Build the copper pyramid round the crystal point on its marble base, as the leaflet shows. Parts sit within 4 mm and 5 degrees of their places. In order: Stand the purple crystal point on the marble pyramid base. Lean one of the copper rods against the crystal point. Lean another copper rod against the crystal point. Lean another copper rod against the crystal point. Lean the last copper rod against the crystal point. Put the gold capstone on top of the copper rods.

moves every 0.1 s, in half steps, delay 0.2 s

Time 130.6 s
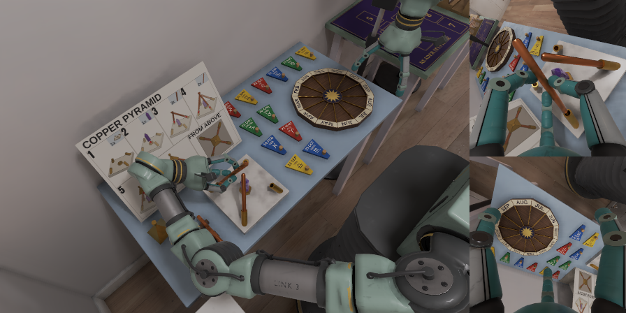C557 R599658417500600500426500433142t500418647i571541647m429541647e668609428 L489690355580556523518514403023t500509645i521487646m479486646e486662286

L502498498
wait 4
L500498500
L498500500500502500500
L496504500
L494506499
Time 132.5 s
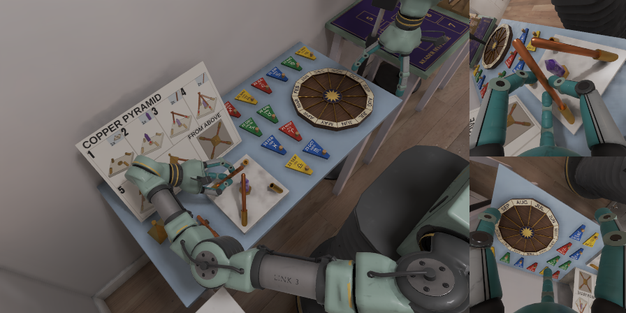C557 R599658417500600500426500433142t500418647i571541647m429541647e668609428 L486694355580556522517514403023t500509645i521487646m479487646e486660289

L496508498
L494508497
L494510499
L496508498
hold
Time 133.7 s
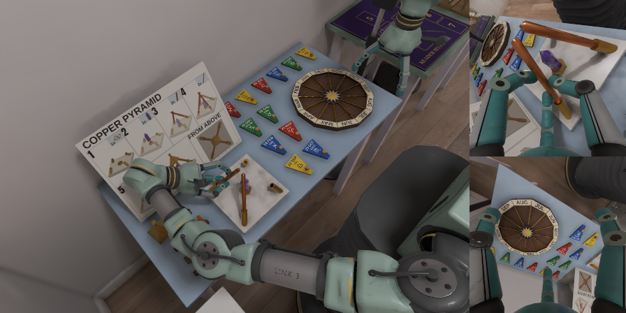C557 R599658417500600500426500433142t500418647i571541647m429541647e668609428 L483698355580556522517514403024t500509645i521486646m479486646e486659292

L502498498t500502500i502500499m498499499
L493492493t500503500i504499500m496499500
L483484486t500504500i504498500m495498500
L472474475502504504500t500518500i510495501m490496501
L465470465501508510500i507497500
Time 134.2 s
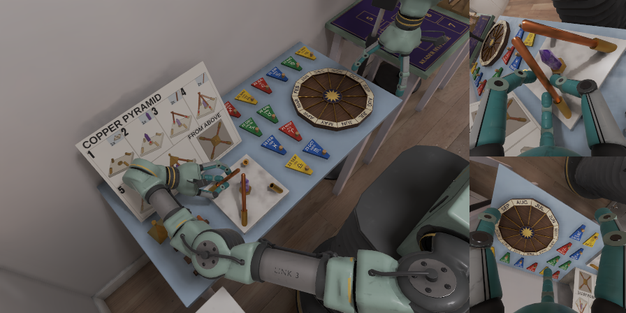C557 R599658417500600500426500433142t500418647i571541647m429541647e668609428 L482697355580556522517514403031t500513646i524485646m476485646e486658293

L466472455504516520500t500513500i504499500m496499500
L470476449506522529500i499502500m501501500
L477482446507528533500i497503500m504503500
L483486444507532537500
L487490445507532537500
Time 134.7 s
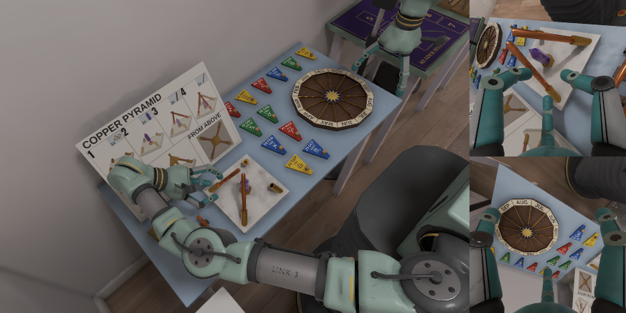C557 R599658417500600500426500433142t500418647i571541647m429541647e668609428 L475693347574566516504519402049t500530646i529483646m471483647e483651289

L491494447507532537500
L493498447507532537500
L494500449507532537500e492498449
L496502449507532539500
L496504449507532539500
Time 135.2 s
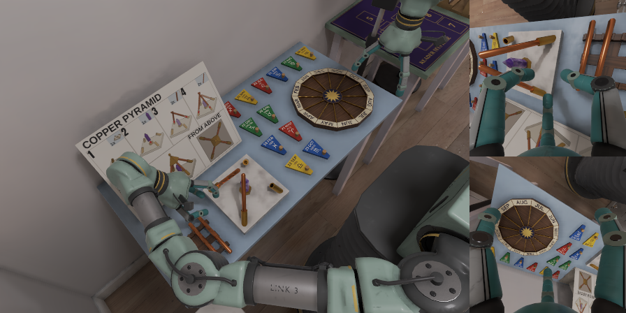C557 R599658417500600500426500433142t500418647i571541647m429541647e668609428 L471693336556582505477521405046t500531646i527485646m473485647e480648276

L498506450507532539500
L500508452507532537500
L500512454507532537500
L502516456507532537500
L502520456507532537500
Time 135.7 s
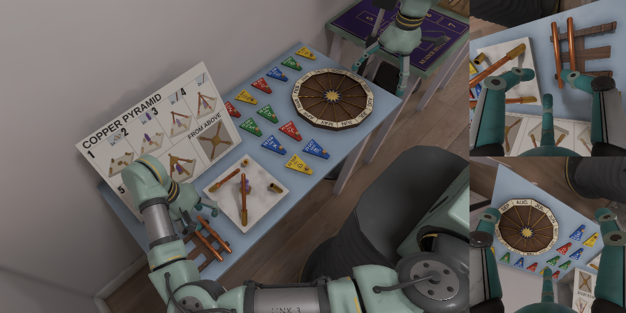C557 R599658417500600500426500433142t500418647i571541647m429541647e668609428 L470695326533594499451516414046t500531646i527485646m473485647e480648263

L504522458507532537500
L503524464505530535500
L505526470505526531500
L504528478504520522500
L503530486503514516500
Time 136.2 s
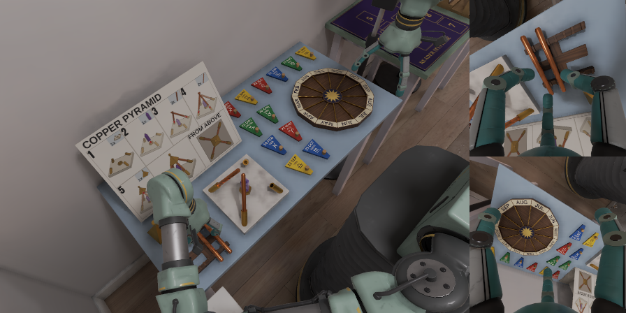C557 R599658417500600500426500433142t500418647i571541647m429541647e668609428 L469700318508600499431505428046t500531646i527485646m473485647e482650251

L503522492501508510500
hold
hold
hold
L502510498
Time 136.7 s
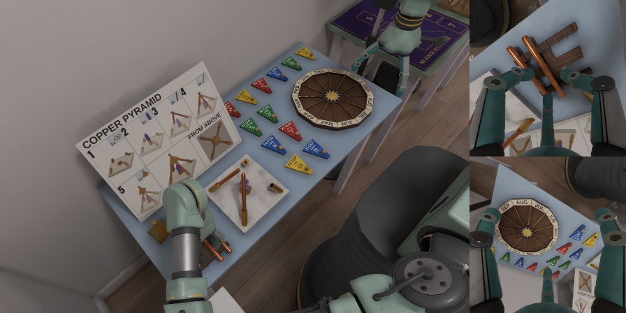C557 R599658417500600500426500433142t500418647i571541647m429541647e668609428 L469705316500600500427500432046t500531646i527485646m473485647e483651247

L500522498
L500538500
L500544500
L502540500
L502532498502502500500
L502518500
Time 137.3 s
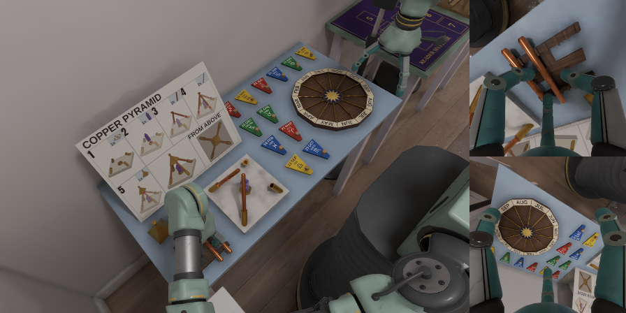C557 R599658417500600500426500433142t500418647i571541647m429541647e668609428 L469711316500600500427500432046t500531646i527485646m473485647e484655247

hold
L502500500500500500500
hold
hold
Lt500492501i495503501m506503500
Lt500493501
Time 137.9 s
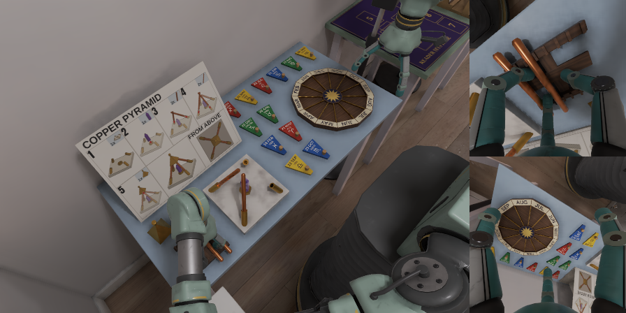C557 R599658417500600500426500433142t500418647i571541647m429541647e668609428 L469714316500600500426500432046t500531646i527485646m473485647e484656247

Lt500490499i494503500m506503500
Lt500488498i495502500
Lt500488497i495502499m502502500
Lt500488497i494503499m503503500
Lt500488496i494504498m503503499
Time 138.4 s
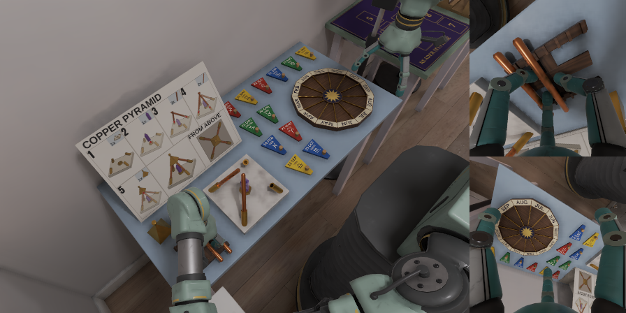C557 R599658417500600500426500433142t500418647i571541647m429541647e668609428 L469714316500600500426500432026t500515645i521487647m479488647e484656247

Lt500489497i495505498m504504499
Lt500489496i497506498m504505498
Lt500489496i499508498m504507498
Lt500488495i500509498m503508497
L502498498i501509498m502509497
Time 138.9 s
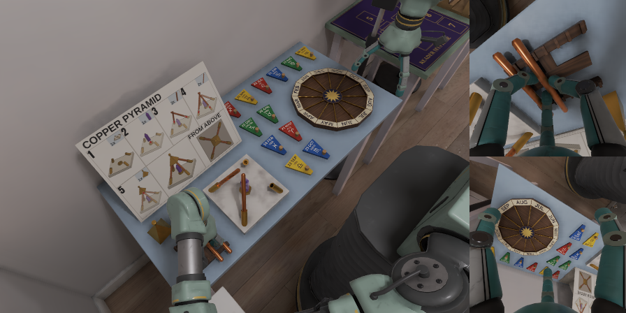C557 R599658417500600500426500433142t500418647i571541647m429541647e668609428 L469714316500600500426500432021t500510645i518487647m480487647e484656247

hold
hold
L502480500
L504462502
L505434506
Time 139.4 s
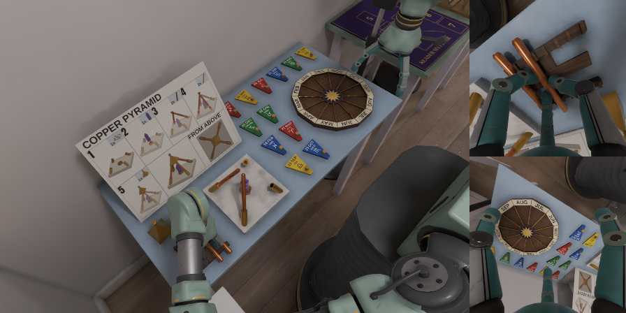C557 R599658417500600500426500433142t500418647i571541647m429541647e668609428 L469714316500600500426500432021t500510646i519488646m481487647e484656247

L509414513
L516394525494506501500
L521382538486512503500
L529376555476522502500e469408600
L536380565470526503500e473386622
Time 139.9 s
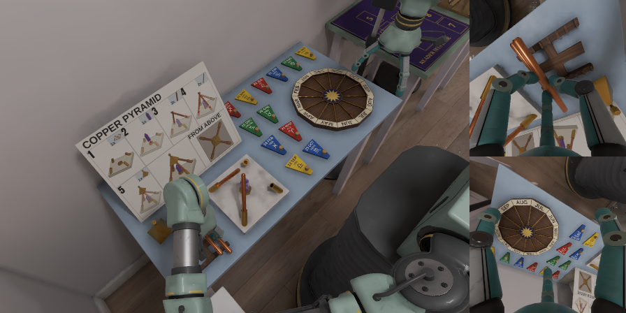C557 R599658417500600500426500433142t500418647i571541647m429541647e668609428 L471698320500600498425498434021t500510646i519488646m481487647e481648252

Re496502502 L542390574465530505500e484368637
L543404578463532505500e499366644
L543420578463532505500e515370646
L542436576463532505500e530388645
L542450574463532507500
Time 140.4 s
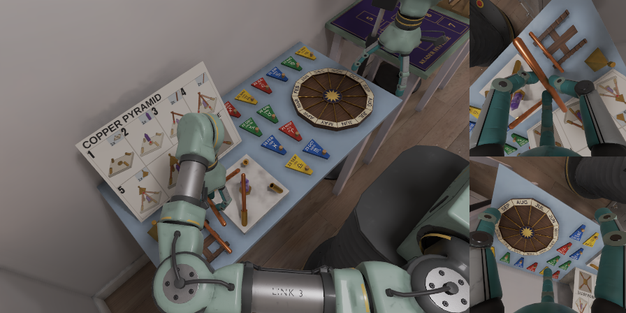C557 R599658417500600500426500433142t500418647i571541647m429541647e668609428 L478677334494597475413483453021t500510646i519488646m481487647e479623278

L542462574463532507500
L542474572463534505500e564436644
L542484570463534505500
L542494568463534505500
L540502566465532505500
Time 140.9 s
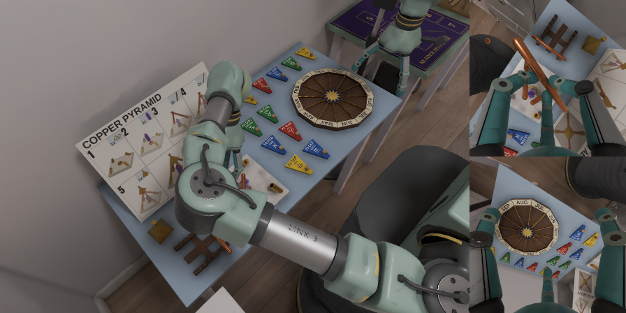C557 R599658417500600500426500433142t500418647i571541647m429541647e668609428 L486670348483587454406471481021t500510646i519488646m481487647e489607306

L541512562465532505500
L539522558465532505500
L538532551463534505500
L534540545463534505500
L531546537465532505500
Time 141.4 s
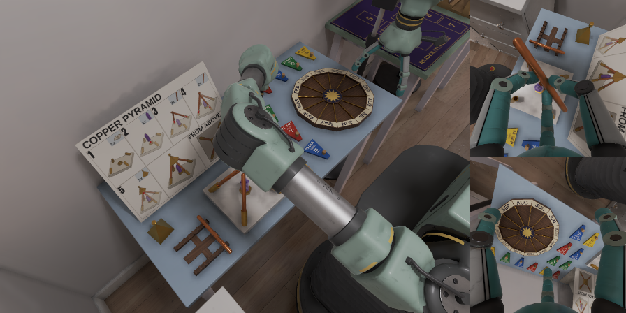C557 R599658417500600500426500433142t500418647i571541647m429541647e668609428 L494672361467572439406466510021t500510646i519488646m481487647e506606330

L528554527465532505500
L523556512469528505500
L516556499474524504500
L507548487482518502500
L502538480488512501500
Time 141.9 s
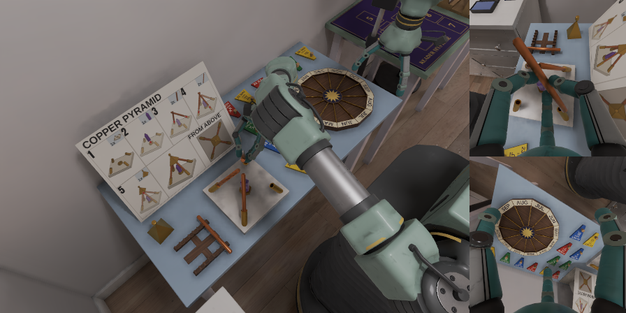C557 R600658417500600500426500433142t500418647i571541647m429541647e668609428 L499683366451555432413469537021t500510646i519488646m481487647e521616344

L500526482
L499514490
L500508498
hold
hold
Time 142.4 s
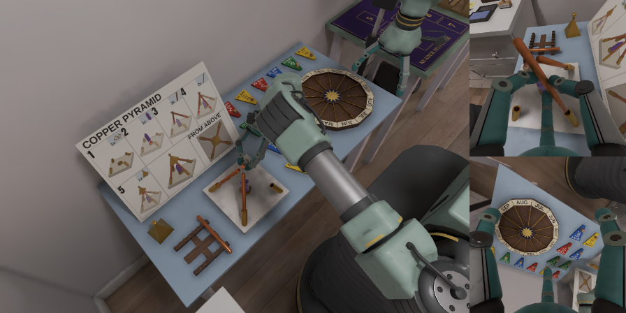C557 R599658417500600500426500433142t500418647i571541647m429541647e668609428 L499689364447551432415471544021t500510646i519488646m481487647e521620345

hold
hold
hold
hold
L499498494
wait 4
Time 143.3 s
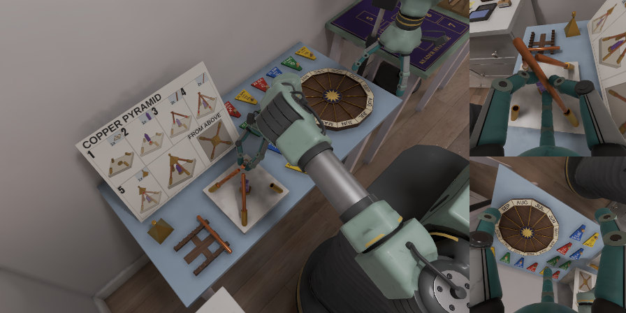C557 R599658417500600500426500433142t500418647i571541647m429541647e668609428 L499689364448551432415471544021t500510646i519488646m481487647e521620345

L500498496500500502500
L500498498498498504500
L502500498
L502502500
L500504502498500502500
L500506504
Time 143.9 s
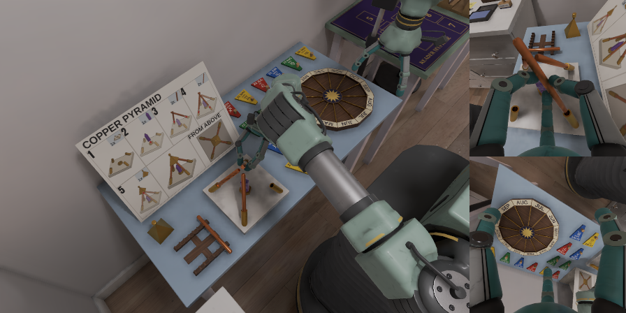C557 R599658417500600500426500433142t500418647i571541647m429541647e668609428 L499689364447550431415470543021t500510646i519488646m481487647e523621346

L499508506
L501508506
L502510504
L502508504
L500508504
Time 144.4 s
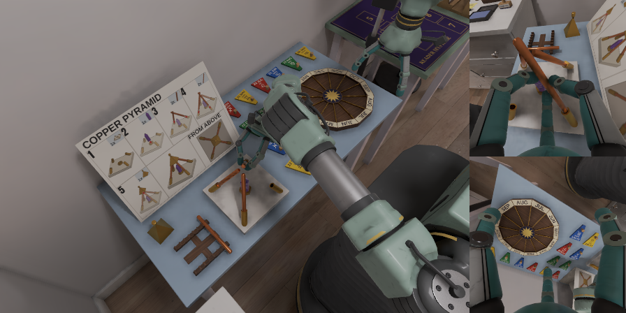C557 R599658417500600500426500433142t500418647i571541647m429541647e668609428 L499691366447549431415470544021t500510646i519488646m481487647e525624347

L500508504
L500510504
L502510504
L501510506
L501508506
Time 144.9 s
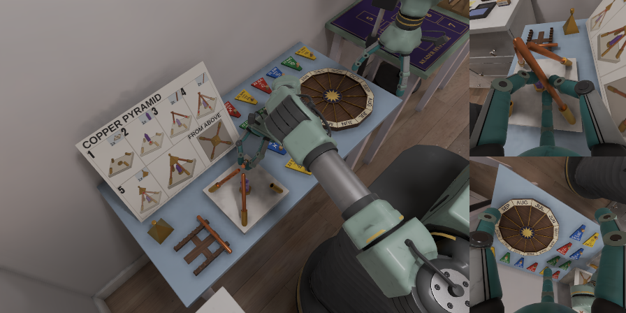C557 R599658417500600500426500433142t500418647i571541647m429541647e668609428 L499694367447549431415470544021t500510646i519488646m481487647e527627348

L500508504
L500508504
L500510504
L502510504
L502506504
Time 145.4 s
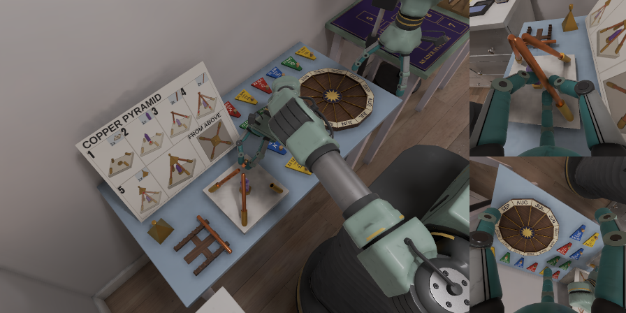C557 R599658417500600500426500433142t500418647i571541647m429541647e668609428 L499696369447549431415470544021t500510646i519488646m481487647e529630350

hold
L500500498
hold
hold
L500498496
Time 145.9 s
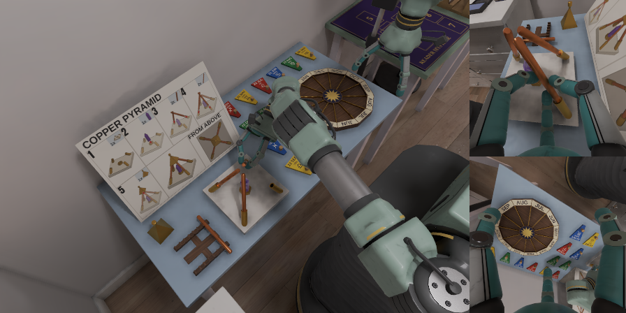C557 R600658417500600500426500433142t500418647i571541647m429541647e668609428 L499698370447549431415470544022t500510646i519488647m481487646e530632350

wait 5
Lt500489495i500501500m499501500
Lt500495498m500501500
Lt500501500i500501500m500501500
L502496498t500503500i502501500m498501500
L508490505t500504500i503500500m497500500
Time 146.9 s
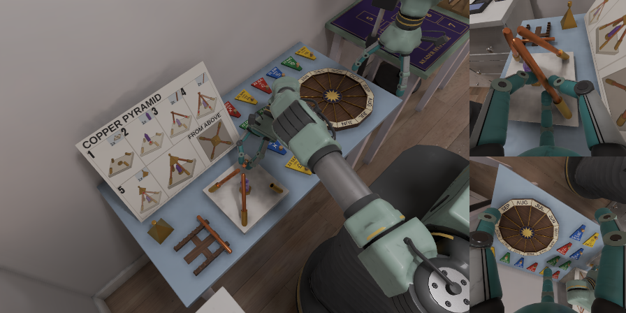C557 R599658417500600500426500433142t500418647i571541647m429541647e668609428 L499698370447549431415470544023t500510646i519486647m481486647e530632350

L515478513t500504500i504499500m496499500e521506510
L522456522t500515500i509496500m490496500e527492510
L526434522502500500500t500517500i509496500m489495500
L519406510504496498500i506498500m494497500
L509386493508492499500i500501500m500501500
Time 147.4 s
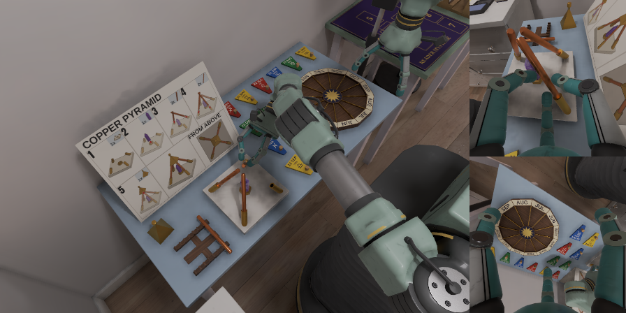C557 R599658417500600500426500433142t500418647i571541647m429541647e668609428 L501694373447549431415470544039t500521647i526484647m474484647e533630352

L493382467518484498500i497502500m503503500
L480392448528476496500
L472412433537470495500m502501500
L466430429539466495500
L464448427539466495500
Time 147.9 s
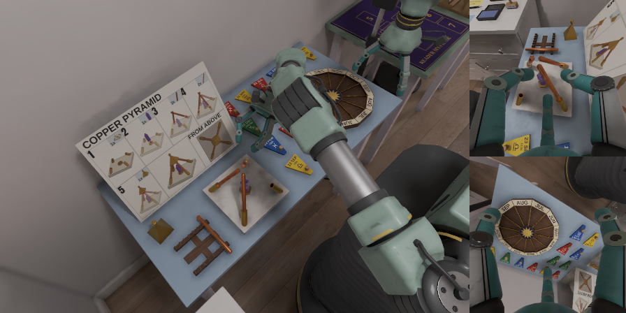C557 R600658417500600500426500433142t500418647i571541647m429541647e668609428 L501673370453557432412467533047t500531647i527484647m472484647e522608343

L462462426539466495500
L462478426539466495500
L460488424539466493500
L458502424537466493500
L459510422537466493500
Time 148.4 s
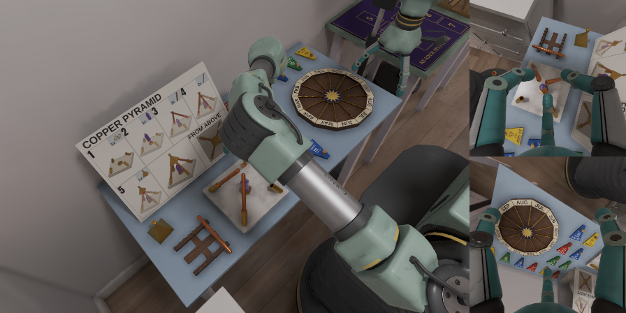C557 R600658417500600500426500433142t500418647i571541647m429541647e668609428 L494665356471576442406465502046t500531647i527485647m473484647e500601320

L458520424539466495500
L460530424539466495500
L460540424539466495500
L460550424539466495500
L460562426539466495500
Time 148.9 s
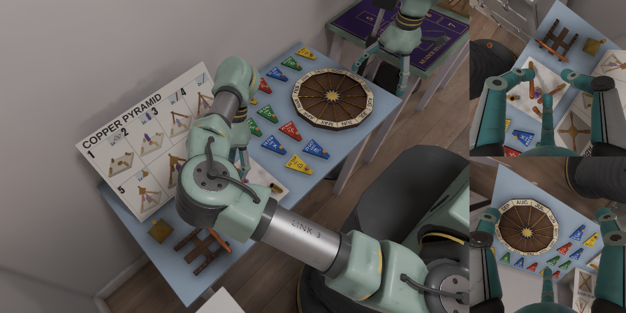C557 R599658417500600500426500433142t500418647i571541647m429541647e668609428 L486669342486590460408473471046t500531647i527485647m473484647e483611293

L462574428539466495500
L464586431539468495500
L468596435537468495500
L473600443535470495500
L478600456530474497500
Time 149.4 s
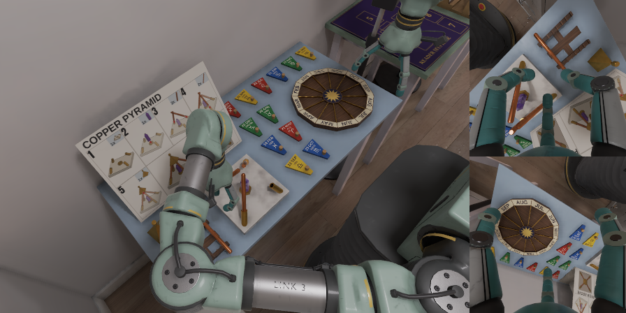C557 R599658417500600500426500433142t500418647i571541647m429541647e668609428 L479684328496599483417488445046t500531647i527485647m473484647e478629265

L486588471522482498500
L493572483514488499500
L499544492
hold
hold
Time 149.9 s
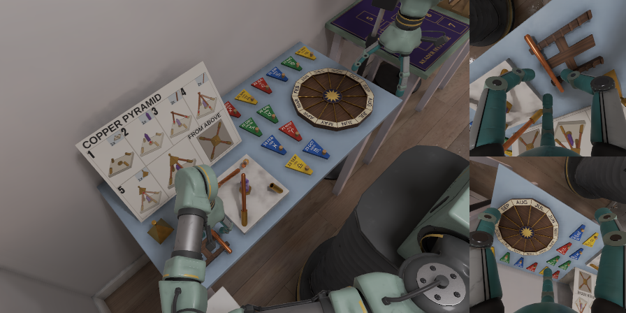C557 R599658417500600500426500433142t500418647i571541647m429541647e668609428 L475702322500600500426500432046t500531647i527485647m473484647e480641251

hold
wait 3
L502498500
L502498502
hold
hold
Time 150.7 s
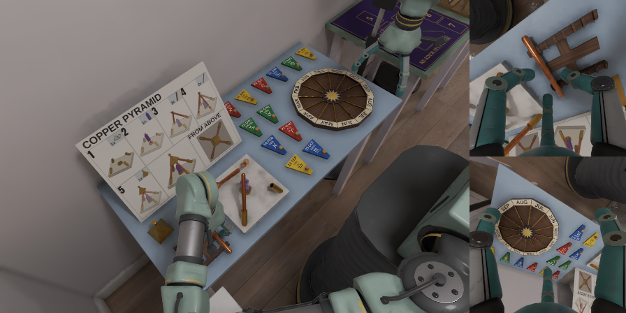C557 R599658417500600500426500433142t500418647i571541647m429541647e668609428 L475704322500600501427500432046t500531647i527485647m473484647e480642251

hold
L502510498
L502524498500502500500
L502540498
L502546498498502500500
L502542500
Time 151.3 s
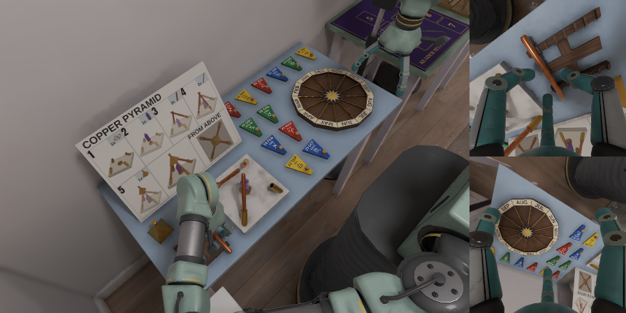C557 R599658417500600500426500433142t500418647i571541647m429541647e668609428 L475707322500600501427500432046t500531647i527485647m473484647e480643251

L502532500
L502518500
hold
hold
hold
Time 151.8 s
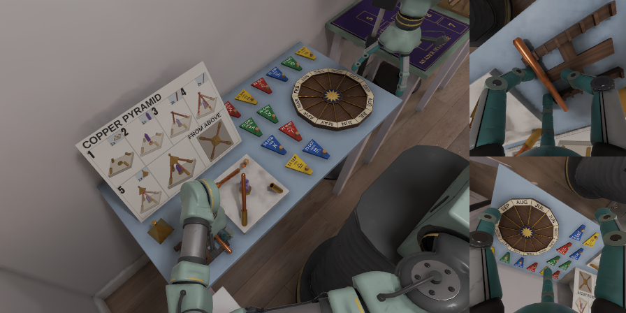C557 R599658417500600500426500433142t500418647i571541647m429541647e668609428 L475714322500600500426500432046t500531647i527485647m473484647e481646252

Lt500491500i493504500m506504500
Lt500493501
Lt500490499m506504500
Lt500488498
Lt500488497i497502499
Lt500488497i497503499
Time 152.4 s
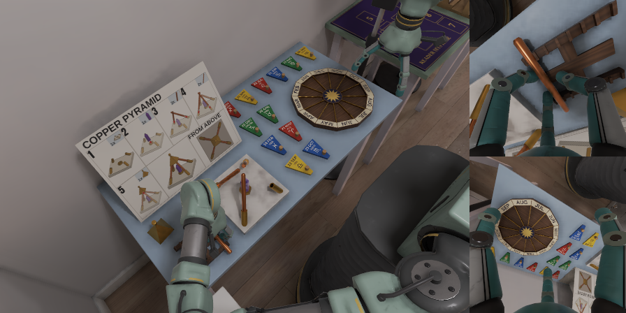C557 R599658417500600500426500433142t500418647i571541647m429541647e668609428 L475714322500600500426500432029t500519646i520488647m479488647e481646252

Lt500488496i497503498
Lt500489496m502501499
Lt500489496i498504498m502503499
Lt500489496i499506498m503505498
Lt500489495i499508497m503508497
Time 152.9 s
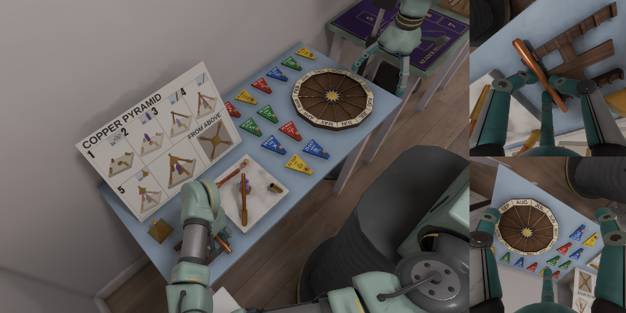C557 R599658417500600500426500433142t500418647i571541647m429541647e668609428 L475714322500600500426500432023t500509645i519486647m480486647e481646252

Lt500489495i499510497m503511497
L502498498
hold
L502488498
L502470498
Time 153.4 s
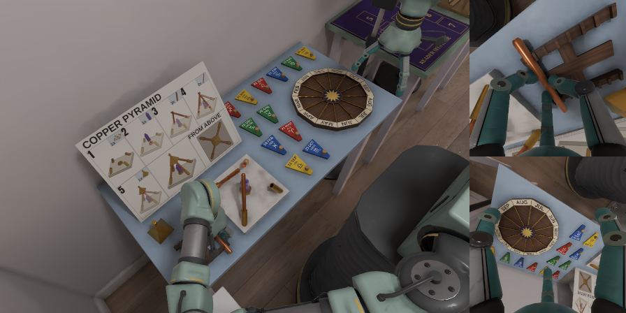C557 R599658417500600500426500433142t500418647i571541647m429541647e668609428 L475714322500600500426500433022t500510646i520487646m480487647e481646252

L504446500
L508420505
L513396509498504500500
L521376516492512499500
L528366521486522499500
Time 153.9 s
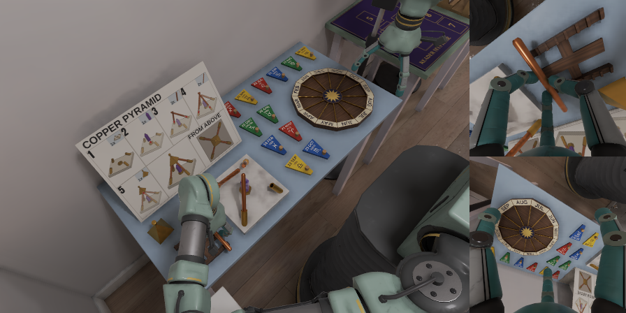C557 R599658417500600500426500433142t500418647i571541647m429541647e668609428 L475704322500600500426500433022t500510646i520488646m480487647e480642252

L536366527478532498500
L540374530474538498500
L541386534472542500500
L543400534472542500500
L543414534472542500500
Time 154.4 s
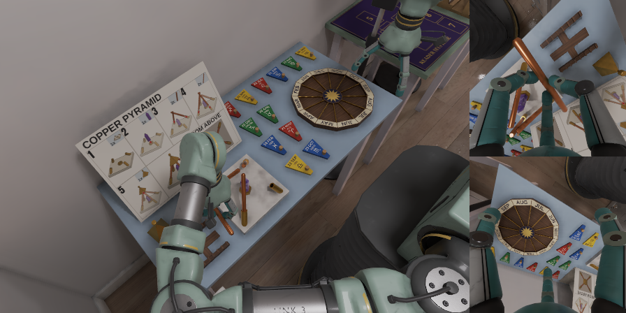C557 R599658417500600500426500433142t500418647i571541647m429541647e668609428 L482679327499599486414493450022t500510646i520488646m480487647e478626265

L543428532470542497500
L541438532470542497500
L541448532470542497500
L541456532472542500500
L541464532472542500500
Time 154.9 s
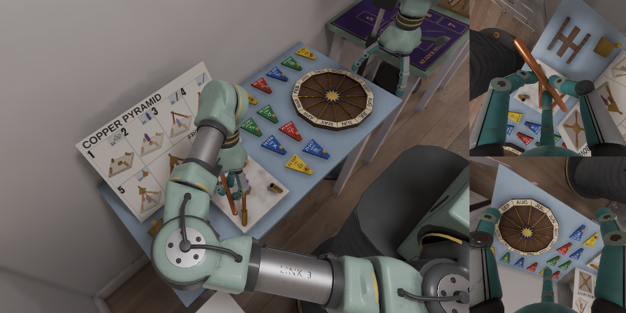C557 R599658417500600500426500433142t500418647i571541647m429541647e668609428 L490664333493594467403486480022t500510646i520488646m480487647e481609283

L541472532472544500500
L539478532472542498500
L538486529472544498500
L538492529472542498500
L536498527472542498500
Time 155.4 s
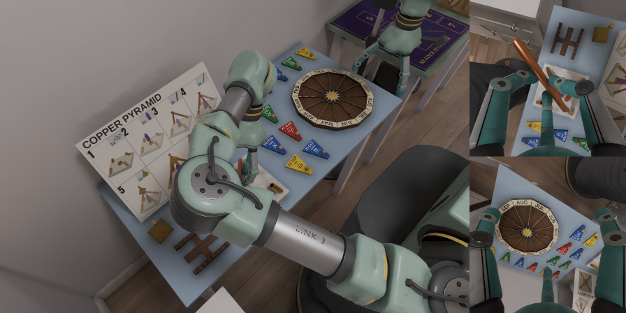C557 R599658417500600500426500433142t500418647i571541647m429541647e668609428 L498659340482586453402486513022t500510646i520488646m480487647e489598300

L536504529472542500500
L534508527474542500500
L532514527474544500500
L530520525474542498500
L528528525472542498500
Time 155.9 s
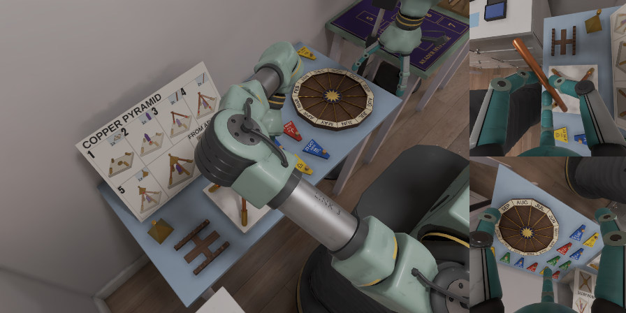C557 R599658417500600500426500433142t500418647i571541647m429541647e668609428 L504659346467576444410492543022t500510646i520488646m480487647e500594315

L528532525472542498500
L526538524472544498500
L522542522472544498500
L518550520472542498500
L514556519472542500500
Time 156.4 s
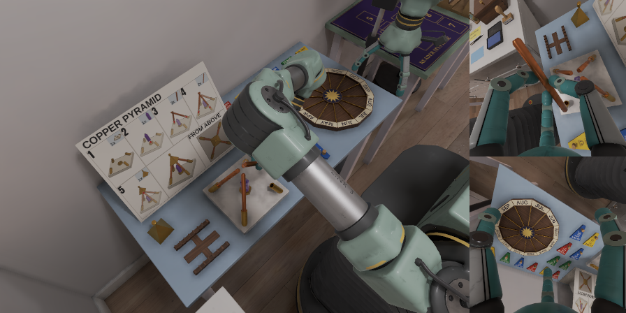C557 R600658417500600500426500433142t500418647i571541647m429541647e668609428 L509666351450565443427505569022t500510646i520488646m480487647e510596329

L509562517474542500500
L503566516474542500500
L495566512476540498500
L487562507478536498500
L480554502482528498500
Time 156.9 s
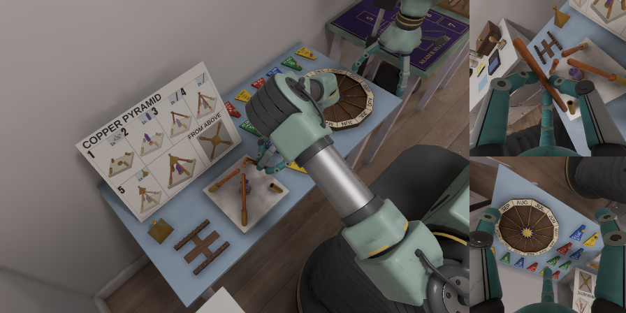C557 R600658417500600500426500433142t500418647i571541647m429541647e668609428 L510679355435555448450520584022t500510646i520488646m480487647e518604339

L476546498488518499500
L478532496494510499500
L488520495
L496510496
L502504496
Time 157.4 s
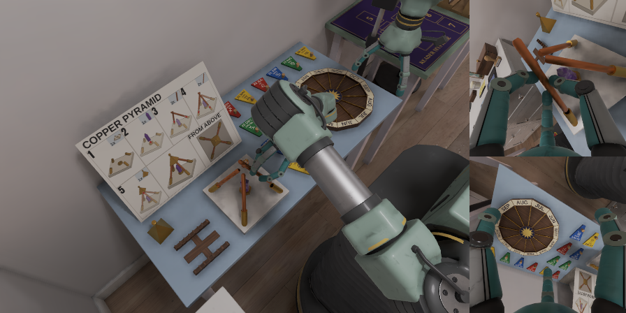C557 R599658417500600500426500433142t500418647i571541647m429541647e668609428 L506688356428551452462528588022t500510646i520488646m480487647e519610342

L504502498
hold
hold
hold
hold
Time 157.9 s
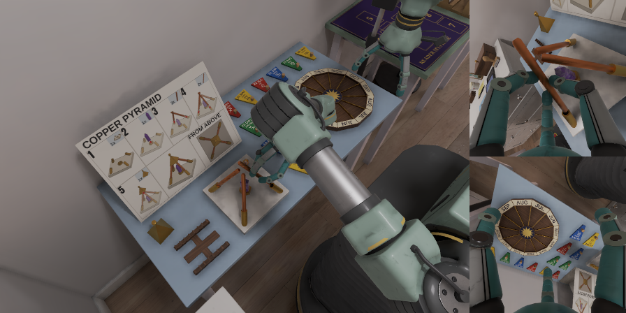C557 R599658417500600500426500433142t500418647i571541647m429541647e668609428 L507689356428551453462528588022t500510646i520488646m480487647e519611342

hold
L500498496
hold
L499498494
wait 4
L502496498498500500500
L502496496
L504498496
